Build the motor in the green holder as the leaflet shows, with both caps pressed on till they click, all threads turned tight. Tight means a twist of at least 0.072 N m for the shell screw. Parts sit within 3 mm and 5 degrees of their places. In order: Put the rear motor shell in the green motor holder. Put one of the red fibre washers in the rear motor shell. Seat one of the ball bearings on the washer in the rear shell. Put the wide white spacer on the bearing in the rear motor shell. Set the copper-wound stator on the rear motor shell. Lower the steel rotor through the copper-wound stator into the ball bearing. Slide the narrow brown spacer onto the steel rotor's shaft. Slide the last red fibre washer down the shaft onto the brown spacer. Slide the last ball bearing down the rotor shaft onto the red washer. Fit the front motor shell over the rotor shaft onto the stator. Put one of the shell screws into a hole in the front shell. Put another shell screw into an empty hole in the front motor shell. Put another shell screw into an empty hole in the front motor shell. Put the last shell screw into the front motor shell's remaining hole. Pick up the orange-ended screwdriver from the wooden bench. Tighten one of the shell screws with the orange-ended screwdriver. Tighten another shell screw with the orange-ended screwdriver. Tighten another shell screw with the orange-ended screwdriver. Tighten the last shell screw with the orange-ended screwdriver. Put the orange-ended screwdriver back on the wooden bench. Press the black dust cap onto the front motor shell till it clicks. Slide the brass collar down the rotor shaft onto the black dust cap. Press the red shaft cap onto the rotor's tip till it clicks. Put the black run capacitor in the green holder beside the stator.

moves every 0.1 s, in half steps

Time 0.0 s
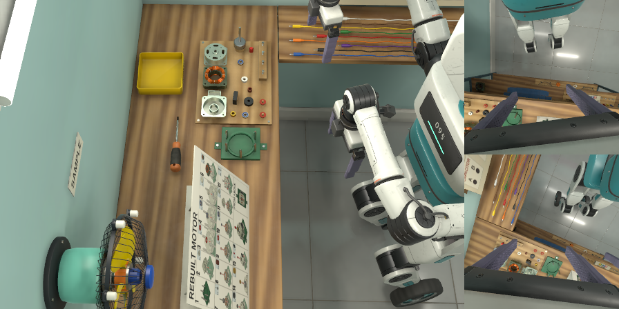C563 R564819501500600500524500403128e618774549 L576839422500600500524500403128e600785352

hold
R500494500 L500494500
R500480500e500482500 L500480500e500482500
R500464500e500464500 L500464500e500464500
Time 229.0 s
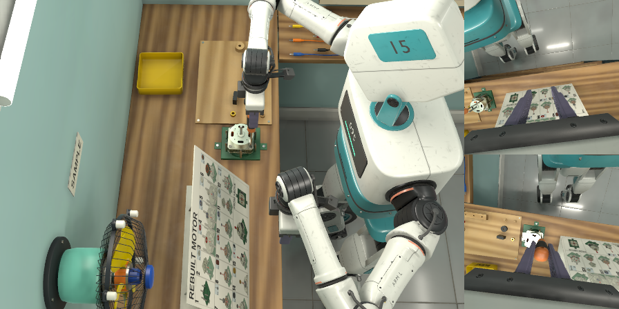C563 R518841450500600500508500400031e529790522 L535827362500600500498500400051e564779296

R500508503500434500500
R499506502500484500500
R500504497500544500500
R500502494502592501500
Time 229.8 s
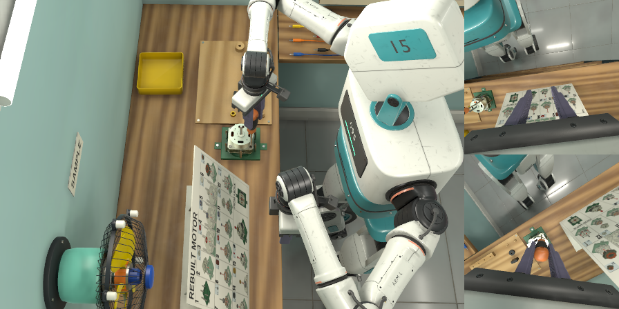C563 R517842449500600500426500433031e528789522 L535827363500600500498500400051e564779296

R496502499500616500500
R496502499500614500500e505486504
R496502499500616500500
R494502500502616501500
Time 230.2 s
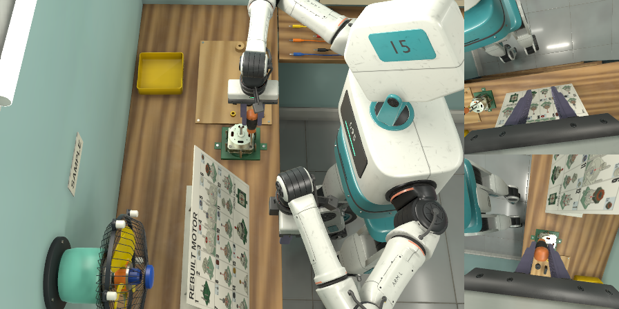C563 R516842448500600500401500513031e529787522 L535827362500600500498500400051e564779296

R496502502500614500500
R496502502500616500500
R497502503502616501500e506482505
R497502503502606501500
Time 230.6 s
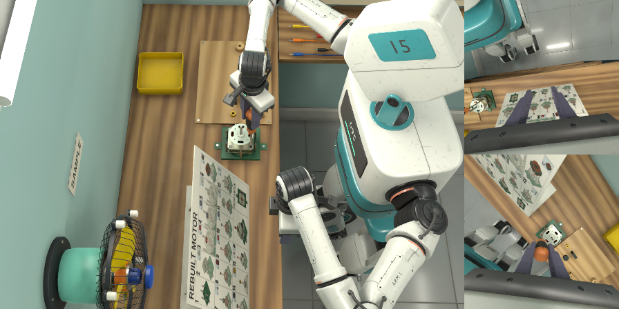C563 R516842449500600500445500584031e530784522 L535826362500600500498500400051e564779296

R497502503500566500500
R499502502500524500500
hold
hold
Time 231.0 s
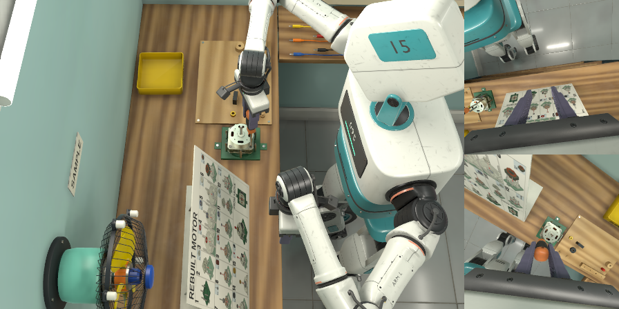C563 R515842449500600500463500593031e530783522 L535826362500600500498500400051e564779296

R499502502500532500500
R500502503500564500500
R500502503500574500500
R500502503502570501500
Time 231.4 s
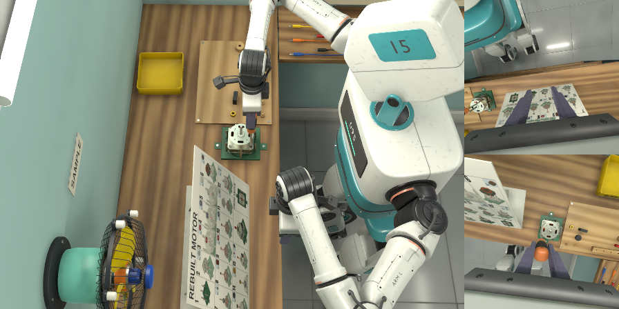C563 R515842450500600500507500600031e531783523 L535826363500600500498500400051e564779296

R502502501500544500500
R500502500
R500502500500502500500
hold
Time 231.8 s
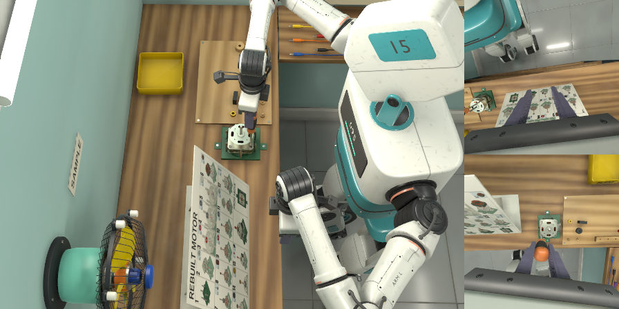C563 R515842450500600500519500598031e531782523 L535826362500600500498500400051e564779296

R500502500500508500500
R500502503500542500500
R500502503500572500500e506486502
R502502501500556500500
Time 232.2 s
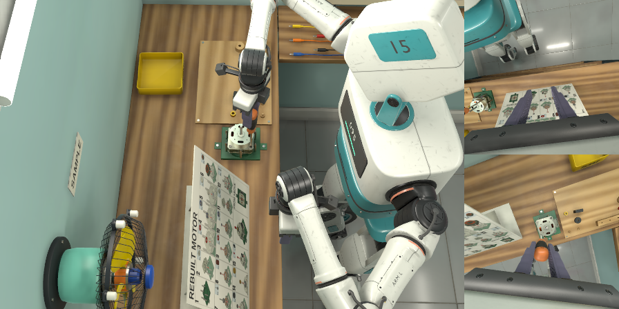C563 R516842450500600500546500589031e531781523 L535826363500600500498500400051e564779296

hold
R500502500500506500500
R500502500500502500500
hold
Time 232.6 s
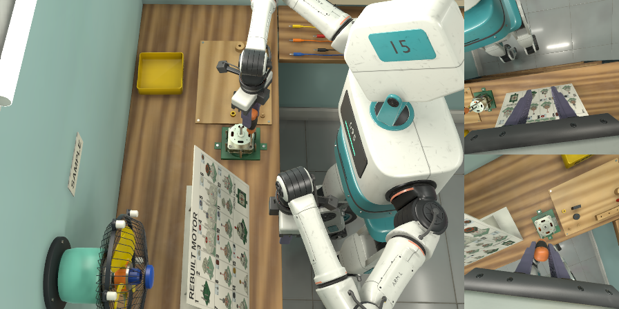C563 R516842450500600500555500584031e532780523 L535826362500600500498500400051e564779296

R500502500500506500500
R500502500500532500500
R500502503500560500500
R502502501500574500500
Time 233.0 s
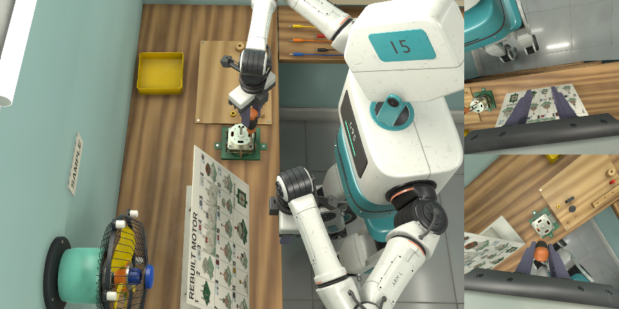C563 R516842451500600500577500564031e532780523 L535826362500600500498500400051e564779296

R502502501500574500500
R502502501500548500500
hold
hold
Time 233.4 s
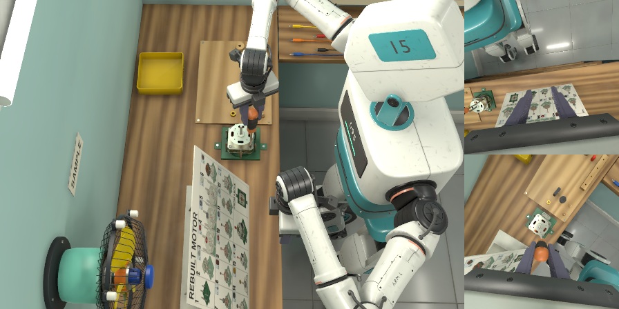C563 R516842451500600500591500541031e532779524 L535826362500600500498500400051e564779296

hold
R500502500500532500500
R502502501500556500500
R502502501500542500500
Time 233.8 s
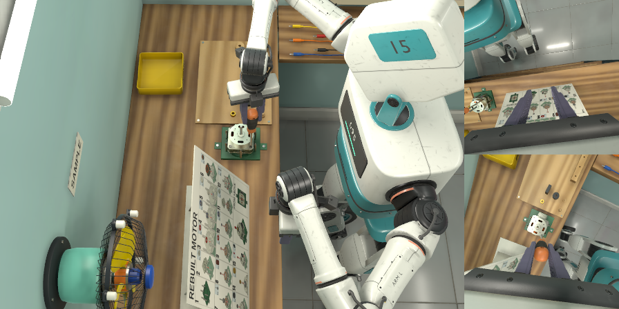C563 R516842451500600500598500519031e532779524 L535826362500600500498500400051e564779296

R500502500500518500500
hold
hold
R500502500500498500500
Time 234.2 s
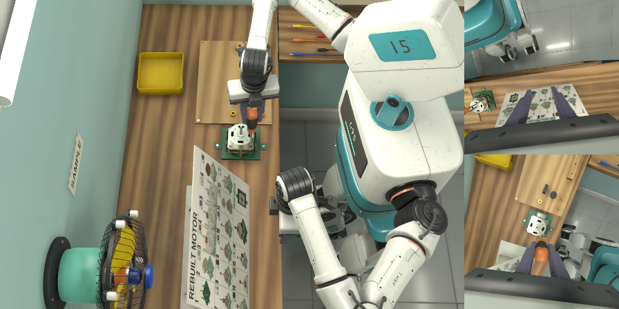C563 R516842451500600501599500517031e532779524 L535826362500600500498500400051e564779296

R500502500500494500500
R500498500500490500500
R499494502500482500500
R497486500500466500500
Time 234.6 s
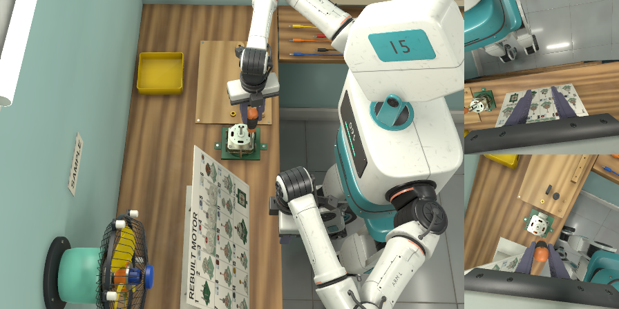C563 R516842451500600501596500527031e532779524 L535827362500600500498500400051e564779296

R498480499500448500500e501492498
R497478497500424500500e500492497
R497476497500402500500
R497480497500392500500
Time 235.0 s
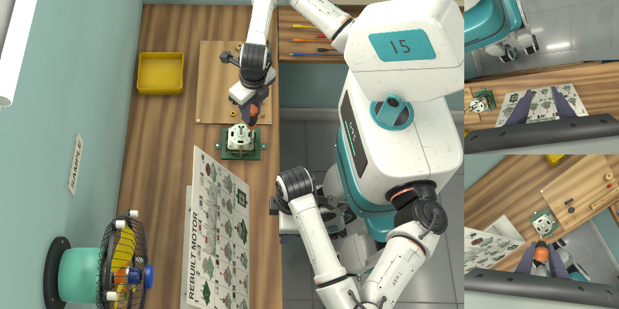C563 R516837450500600500563500578031e532778523 L535826363500600500498500400051e564779296

R498482496500390500500
R498484496500390500500
R500484494500390500500
R501488496500390500500e495504496
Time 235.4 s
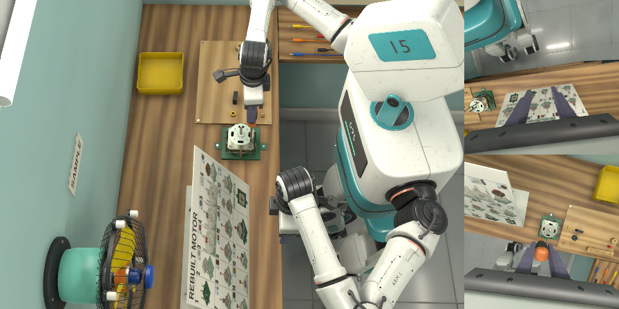C563 R515833449500600500485500599031e530780522 L535826363500600500498500400051e564779296

R501490496500390500500e495504496
R501494496500390500500e494508495
R503498497498390499500
R504500501498390499500
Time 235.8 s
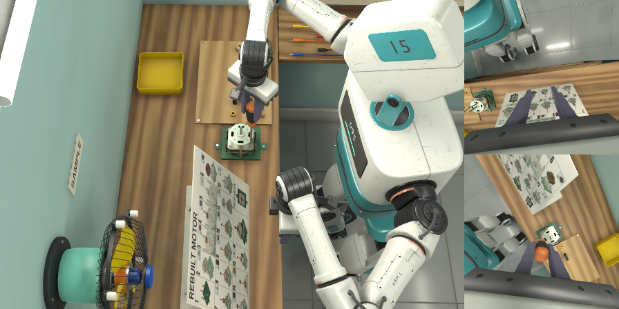C563 R516832449500600500423500564031e529782521 L535827362500600500498500400051e564779296

R503500505500390500500
R503500508500390500500e500510503
R504500511500390500500e509494511
R506500518500390500500e514496517
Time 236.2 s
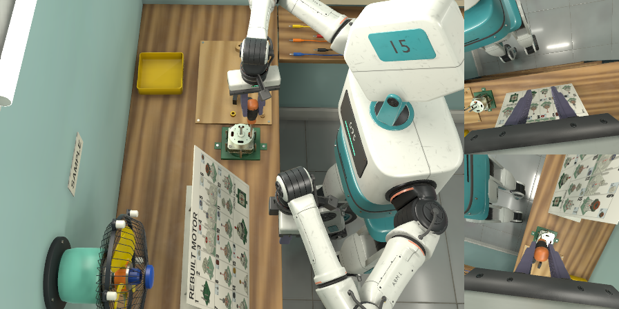C563 R517832451500600500403500476031e530784522 L535827362500600500498500400051e564779296

R504498522500390500500e513508519
R505498525500390500500e513512519
R503500527501390498500e514504517
R503500527503390500500e517498520
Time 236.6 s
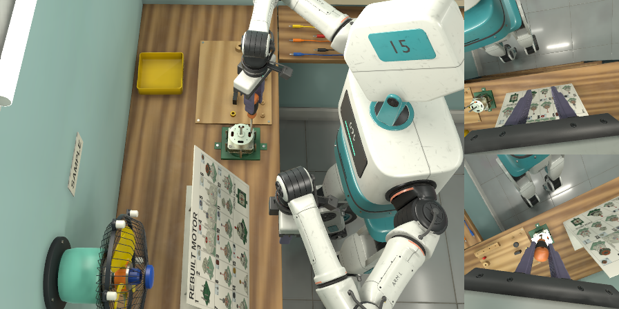C563 R518832457501600500452500412031e533785526 L535827363500600500498500400051e564779296

R502500525500390500500e517504520
R502500525500390500500e514516520
R501500527500390500500e514514517
R499500528502390501500
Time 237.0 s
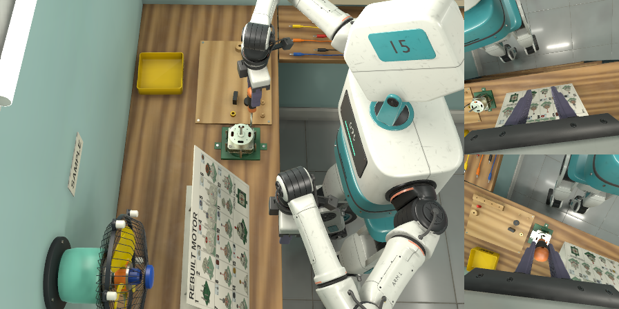C563 R518832462500600500532500405031e537787531 L535826363500600500498500400051e564779296

R499500526502394501500
R499500520501412498500
R498500514501436498500
R499498507500466500500
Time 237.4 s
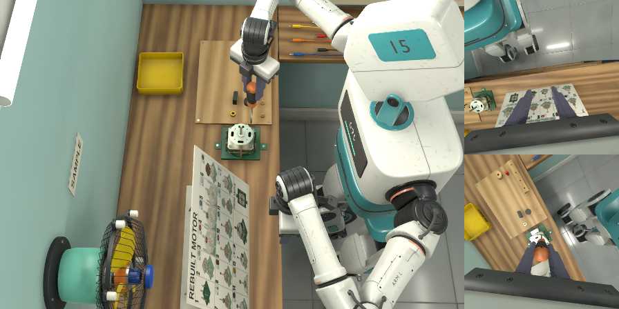C563 R517832466500600500579500439031e538790533 L535827362500600500498500400051e564779296

hold
hold
R500500500500500500500
hold
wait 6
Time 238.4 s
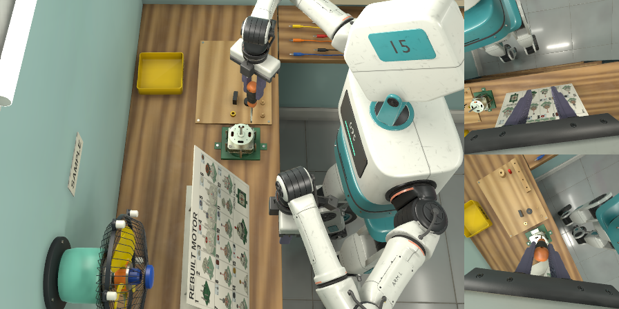C563 R518832466500600500580500440031e539791533 L535826363500600500498500400051e564779296

R501508498
R503518500
R503526500
R500530500
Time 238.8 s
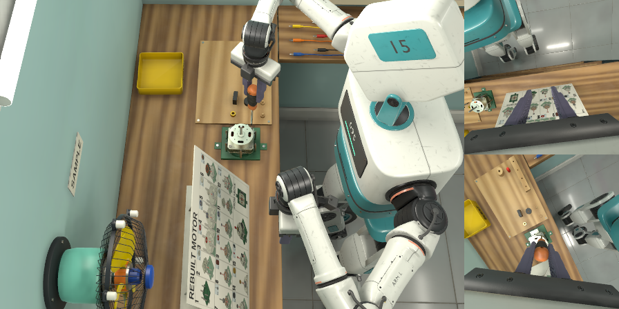C563 R518837466500600500580500440031e539792534 L535826363500600500498500400051e564779296

R500526500
R500518500
R500514500
R500512500
